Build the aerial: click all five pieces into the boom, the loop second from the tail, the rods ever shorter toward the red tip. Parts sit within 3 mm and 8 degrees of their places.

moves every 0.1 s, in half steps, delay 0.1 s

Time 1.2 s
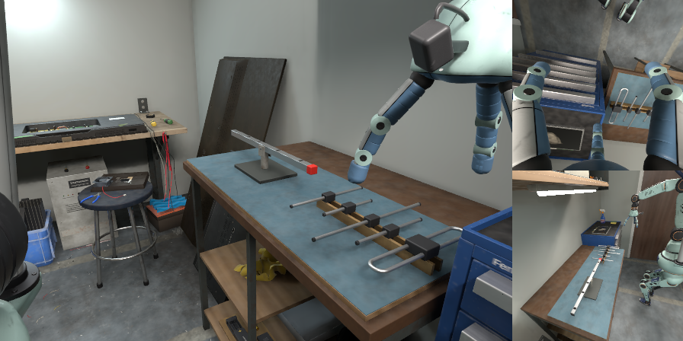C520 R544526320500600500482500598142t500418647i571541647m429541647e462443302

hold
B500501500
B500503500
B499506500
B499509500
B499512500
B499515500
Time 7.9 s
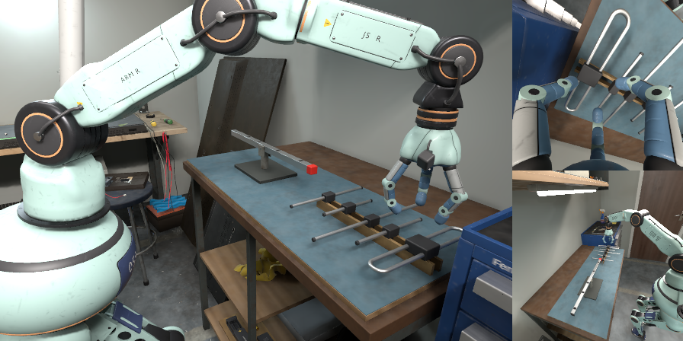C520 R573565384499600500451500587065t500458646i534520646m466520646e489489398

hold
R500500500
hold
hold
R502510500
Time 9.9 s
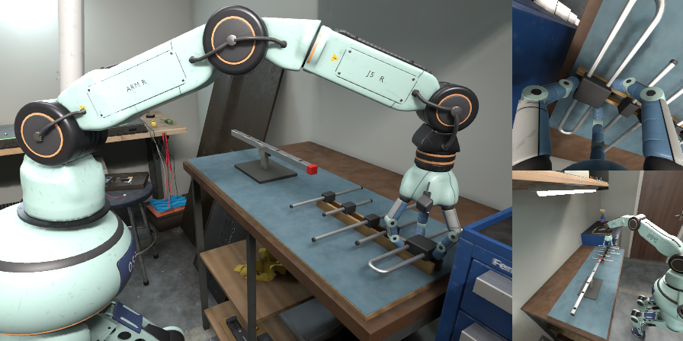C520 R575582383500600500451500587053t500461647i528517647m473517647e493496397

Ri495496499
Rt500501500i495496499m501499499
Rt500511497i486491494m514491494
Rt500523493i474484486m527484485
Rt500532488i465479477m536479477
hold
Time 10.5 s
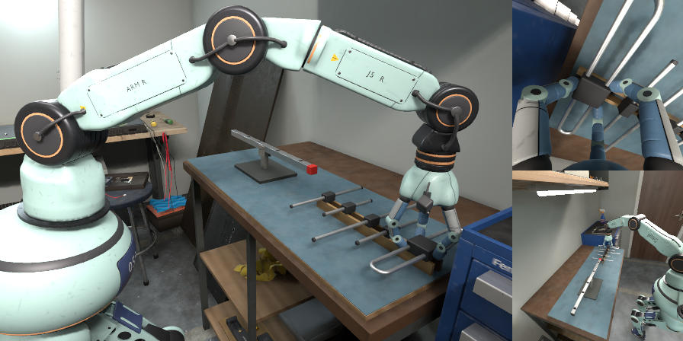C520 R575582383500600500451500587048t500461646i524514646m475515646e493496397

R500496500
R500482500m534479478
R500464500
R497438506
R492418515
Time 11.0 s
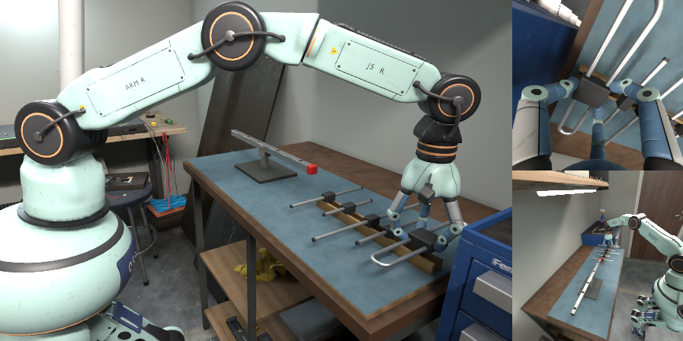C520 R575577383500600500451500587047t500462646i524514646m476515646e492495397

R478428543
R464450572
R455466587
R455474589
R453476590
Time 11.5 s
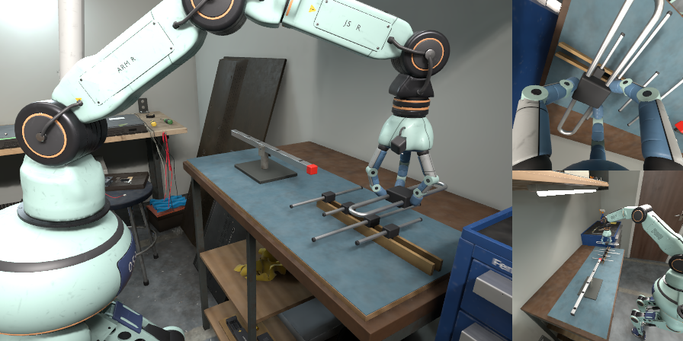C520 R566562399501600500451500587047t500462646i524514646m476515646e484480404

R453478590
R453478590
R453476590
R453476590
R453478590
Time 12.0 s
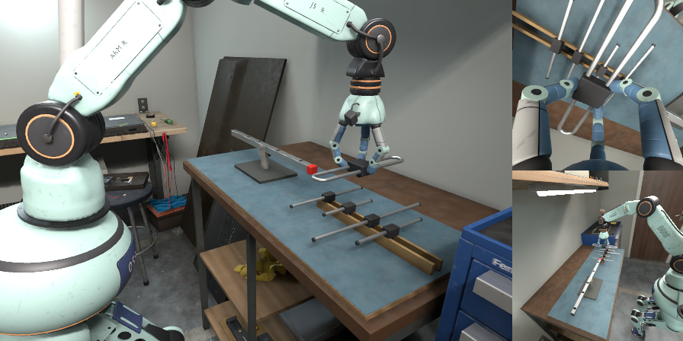C520 R553556424501600500451501587047t500462646i524514646m476515646e473467414

R451482592
R451488592i467480478m533478478
R453492592
R453498592
R453500592502502500500
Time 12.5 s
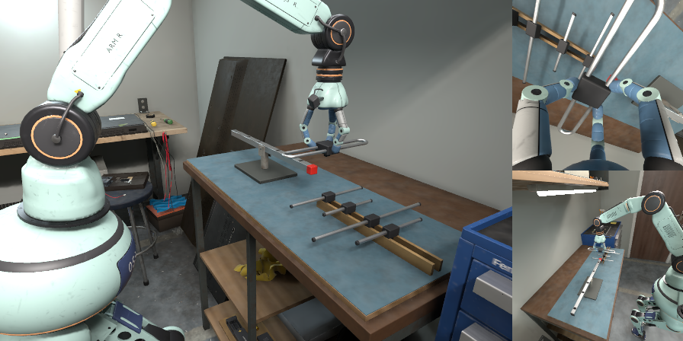C520 R540552449501600500451501587047t500462646i524514646m475514646e464461423

R451500592
R451498590
R453498590
R452500594
R451500592
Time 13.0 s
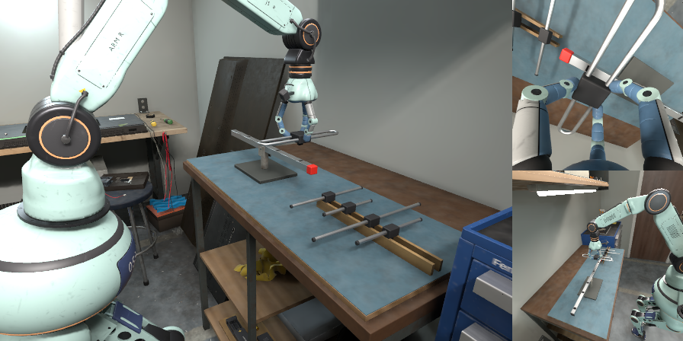C520 R527552474501600500452500587047t500462646i524514646m475514646e458459431

R451500592
R451500592
R451500592
R451500592502500498500
R453500592
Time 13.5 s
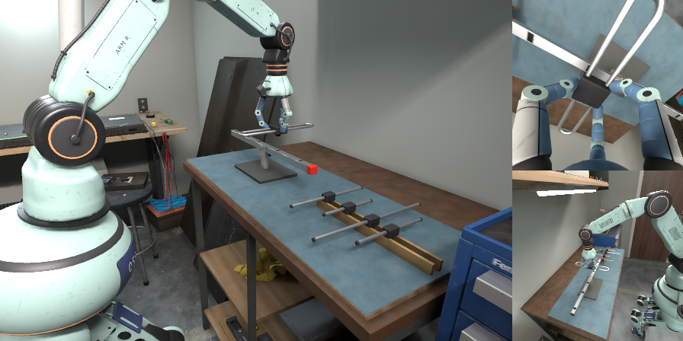C520 R513552499501600500452500588047t500462646i524514646m475514646e455461441

R453500592
R451500592
R451502590
R456506581
R464508566
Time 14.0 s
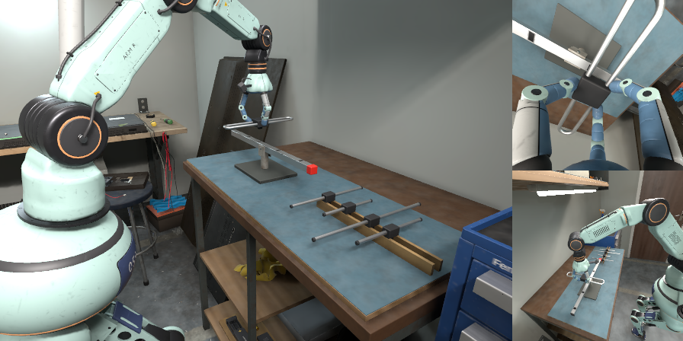C520 R500553523502600500452500588047t500462646i524514646m475514646e452466453

R475508547
R486508528
R492506513
hold
R500500500
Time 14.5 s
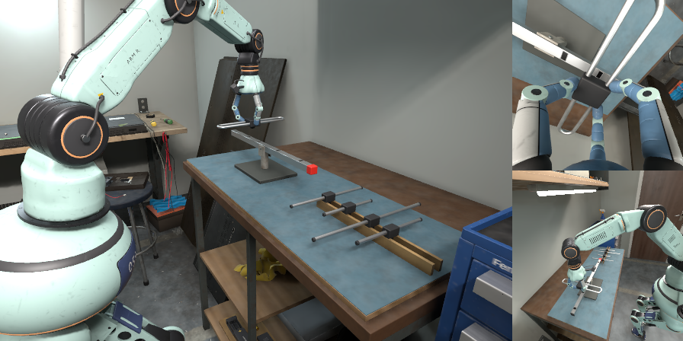C520 R495554533502600501452500588047t500462646i524514646m475514646e451471461

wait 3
Rt500531488i468479479m533478479
hold
hold
R509494507
R516490512
R515500510498500500500
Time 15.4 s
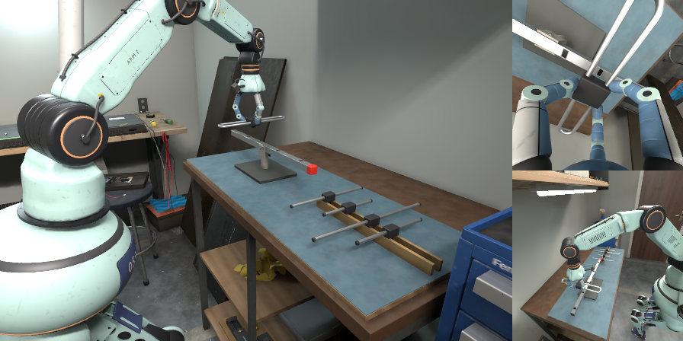C520 R497554534502600501452500588047t500462646i524514646m475514646e451472461

R509508505
R503508505
R502504502500500498500
R500500500
hold
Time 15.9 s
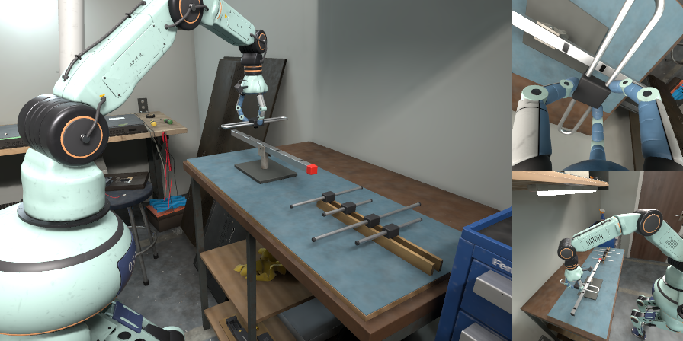C520 R498555535502600500452501588047t500462646i524514646m475514646e453474463

hold
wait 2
R490508499
R480516497
R475520494
R473524494
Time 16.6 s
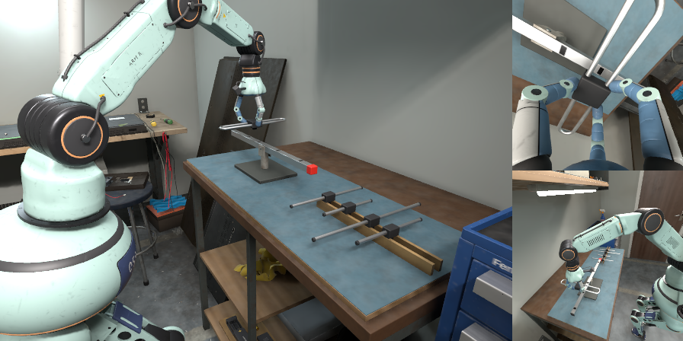C520 R496556535502600500452501588047t500462646i524514646m475514646e452473463

R478520495
R488514498
R496510499
R498510500500500502500
R500510500
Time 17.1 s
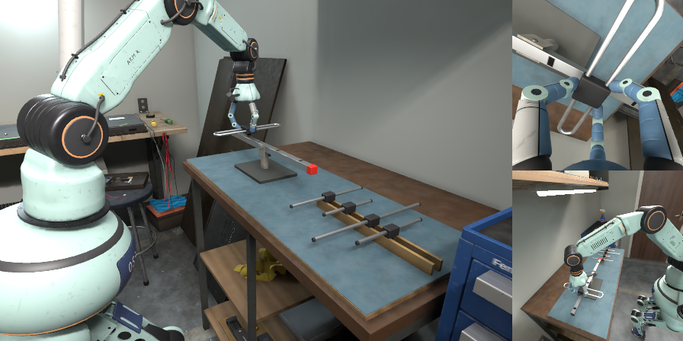C520 R492561534502600500452501588047t500462646i524514646m475514646e450472462

R500512500
R500514500
R500514500
hold
hold
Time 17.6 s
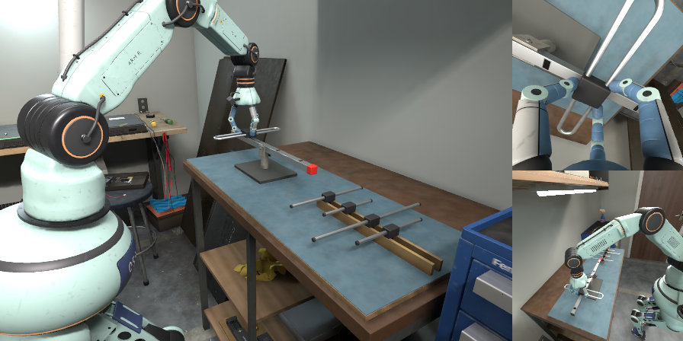C520 R492564534502600500452501588047t500462646i524514646m475514646e451473463

R500510500
R500514500
R500518500
R500522500
Rt500530489i467480478m535480478
hold
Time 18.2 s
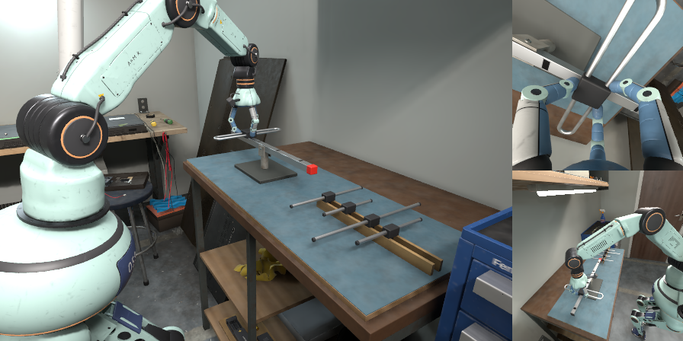C520 R492565534502600501452501588047t500462646i523514646m475514646e451473463

R500512500
R498502500
R498498500
R500494500
hold
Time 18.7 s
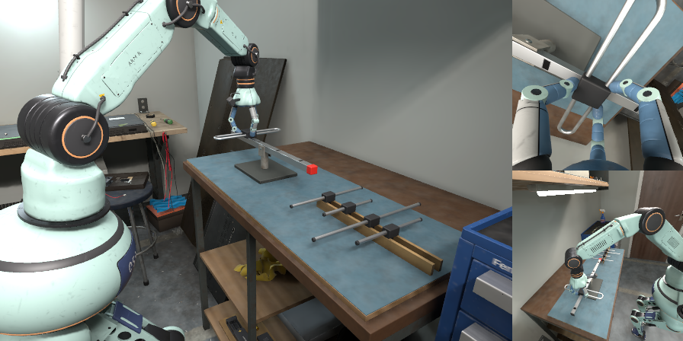C520 R492565534502600500452501587047t500462646i523515646m475515646e451473463

hold
R498498500t500523492i474484485m527484485
Rt500508498i490494496m510494496
R498500500t500499500i501500500m499500500
Rt500497500i503501500m498502500
R500500500t500496500i504502500m496502500
Rt500495500i510505500m491505500
Ri510505500
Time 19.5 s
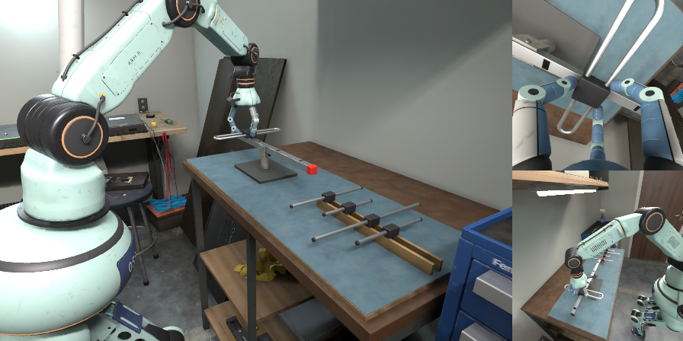C520 R492565534502600500452500588055t500458646i527516646m472517647e451473463

Rt500501500i507503500m495503500
R500498500t500505500
R500482500
R503464496
R514450474
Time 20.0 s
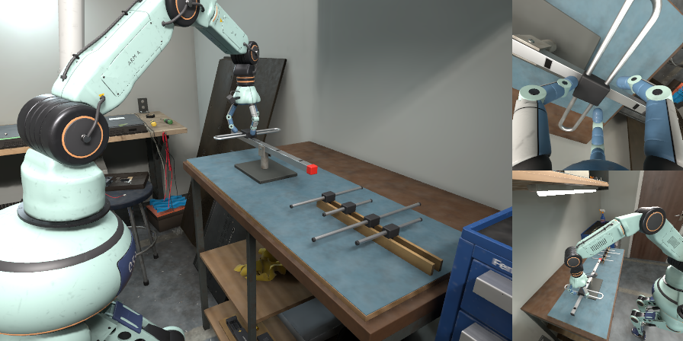C520 R492562533502600500452501588065t500459646i535520646m465520647e451473463

R530448448
R543466425
R549488410t500504500i496498500m504497500
R552498404
R552500404t500504500m504497500
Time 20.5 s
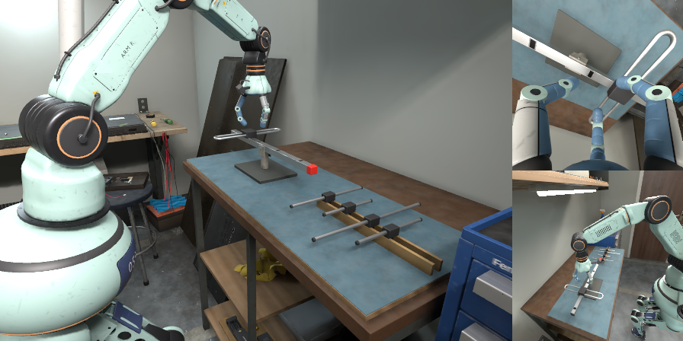C520 R502554516502600501452500588061t500462646i533519646m467519647e451465451

R552500406t500504500i496498500m504498500
R552500406i496498500m505498499
R554498405t500510497i487492496m513492495
R554500405t500503500i497498500m505497499
R552500404t500508498i490494497m509494497
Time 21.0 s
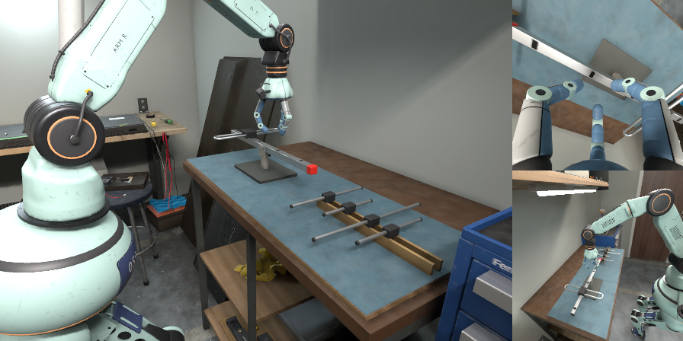C520 R516553490502600501452500587041t500470645i524514645m477513644e454459438

R552500406498500502500t500496502i506503502m493504503
R552500406
R552500406
R552500404
R552500406m499501500
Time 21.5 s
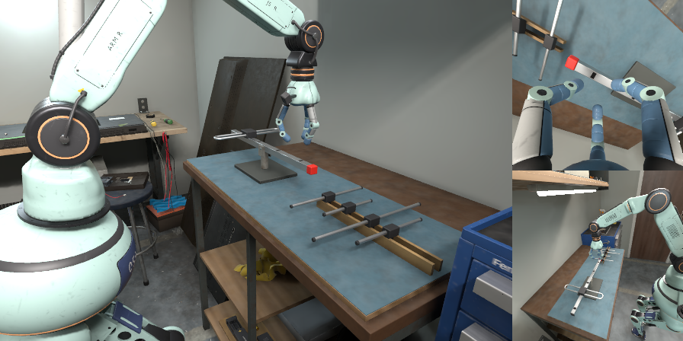C520 R530553464500600500451500587048t500468647i528516646m472516647e458459429

R552500406
R552500406
R552504404
R552508404
R549518408
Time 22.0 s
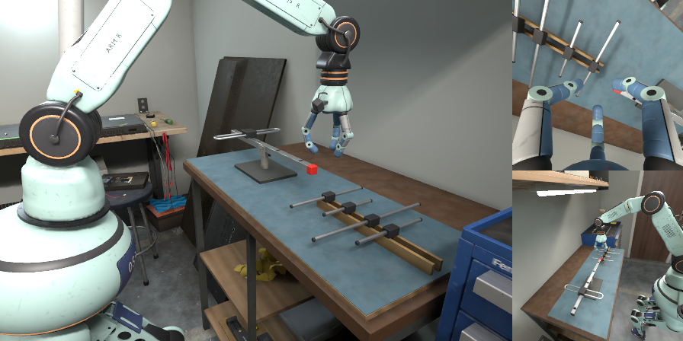C520 R544554439500600500451500587049t500467647i529516646m472516647e465461421

R549528410500498500500
R549536410
R547540412498500500500
R547542414
R546542416
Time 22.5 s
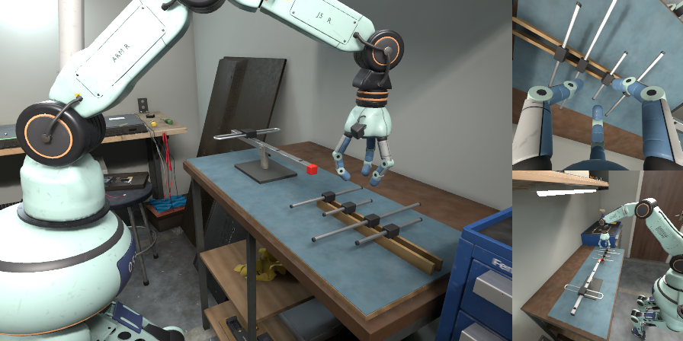C520 R558562414499600500451500587050t500467647i529516646m472516647e476470412

R541538423
R536532434
R525524453
R516516470
R508506485
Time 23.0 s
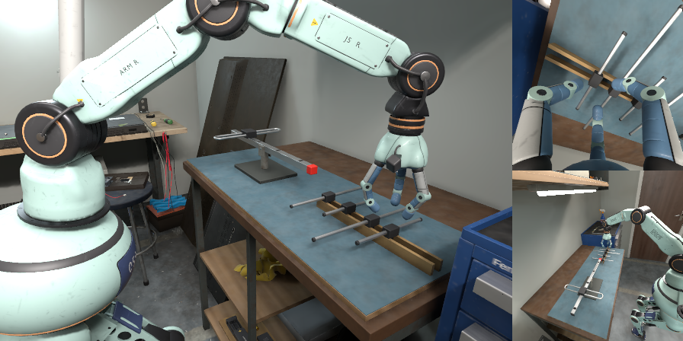C520 R567571397500600500451500587050t500467647i529516646m472516647e485482404

hold
hold
hold
hold
R500508500
R500516500
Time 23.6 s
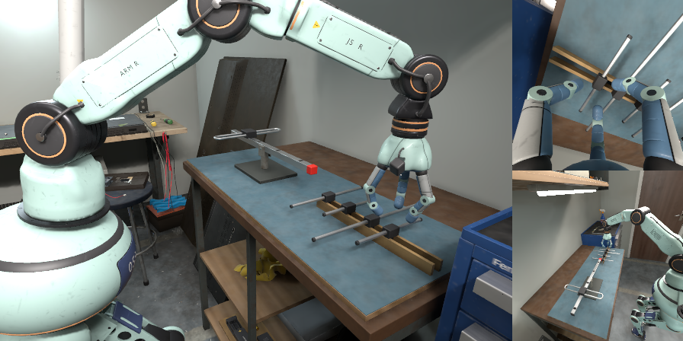C520 R568571396500600500451500587050t500467647i529516646m472516647e486483404

R500528502
R500538502
R500538502
R500532500t500505500i496498500m504497500
R498524500
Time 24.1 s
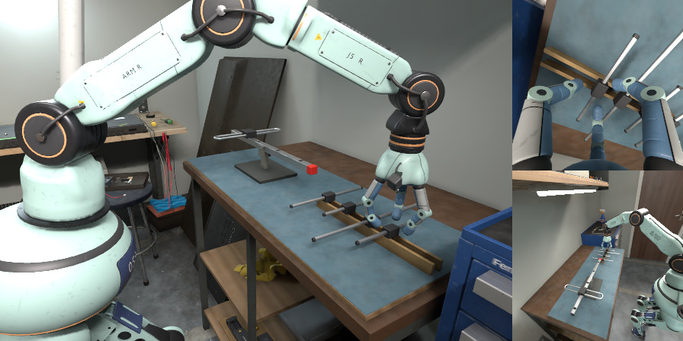C520 R568579396500600500451500587050t500467647i529516646m472516647e488486404

R500516500t500505500m504497500
Rt500505500i496498500m505498500
R500502500t500505500i496498500m505498500
Rt500505500i496498500m505498500
Rt500505500i496498500m505497500
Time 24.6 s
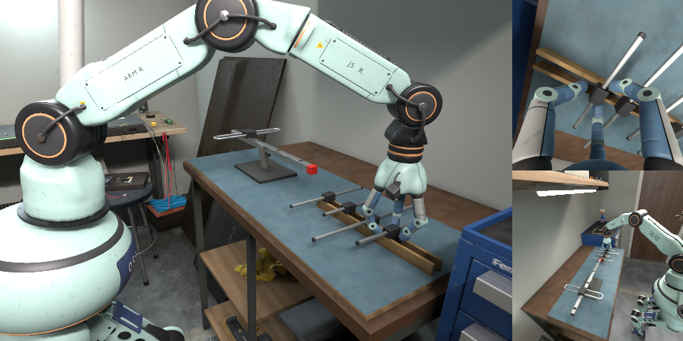C520 R568583396500600500451500587036t500475647i523514646m478513647e489487404

Rt500505500i501500500m500499500
Rt500505500i501500500
Rt500505500
Rt500505500m500500499
Rt500505500
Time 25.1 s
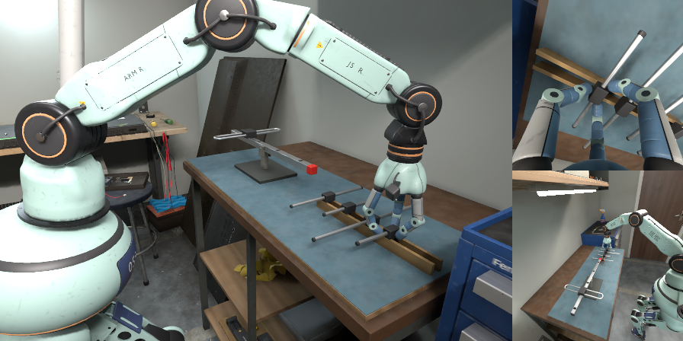C520 R568583396500600500451500587030t500482647i523513647m478512647e489487404

Rt500504498i493497498m508496497
Rt500514492i479489490m521488489
Rt500523485i468482480m532481479
Rt500526483i466481476m534480475
Rt500524484i467481477m534481476
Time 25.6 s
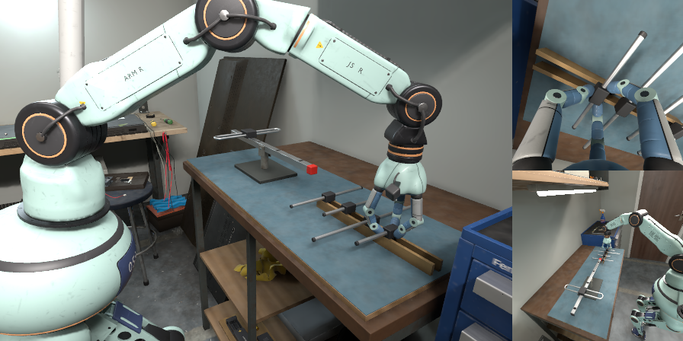C520 R568583396500600500451500587024t500486646i521512646m480511646e489487404

R500496500
R500482500
R500462500
R497434508
R491416519
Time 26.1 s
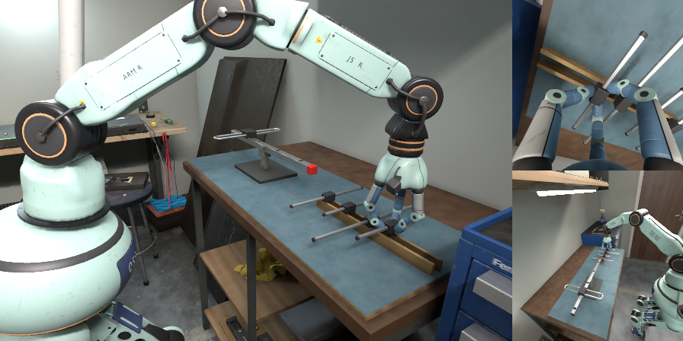C520 R568579396500600500451500587023t500487645i520512646m481511646e488485404

R477426549
R463450578
R455466591
R454472595
R454474597502500502500
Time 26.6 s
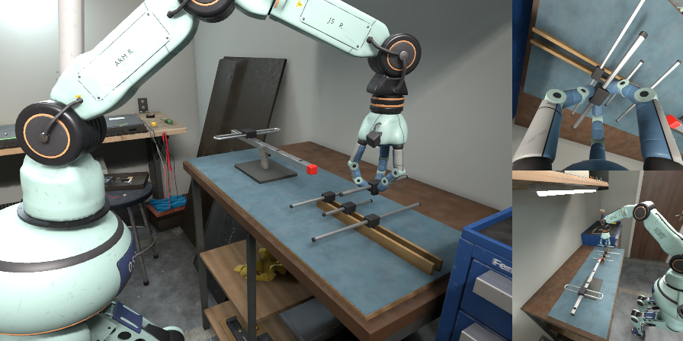C520 R560562411501600499451501587023t500487645i520512646m481511646e478473410

R454474595
R452476594
R452478596
R452486598
R454494597502498502500
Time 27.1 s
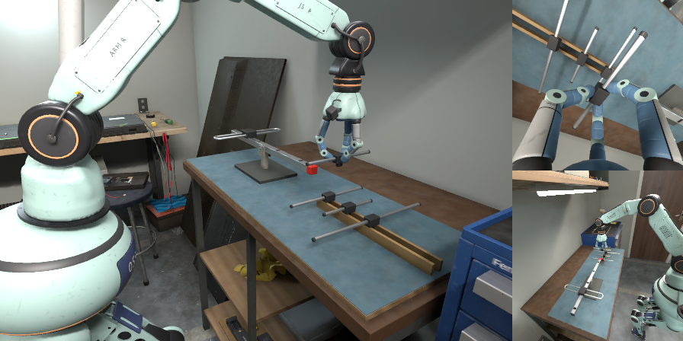C520 R547556437500600500451500587023t500487645i520512646m481511646e468464420

R452498598
R452498598
R452500598
R452500598
R452500598
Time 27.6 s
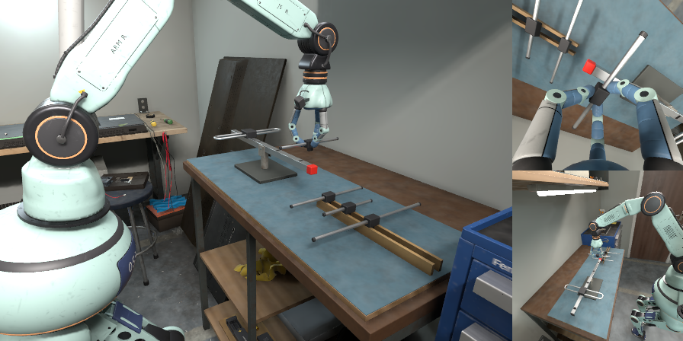C520 R534555464500600500450500587023t500487645i520512646m481511646e462461429

R452500596
R455504587
R463508574
R475508551
R486508530
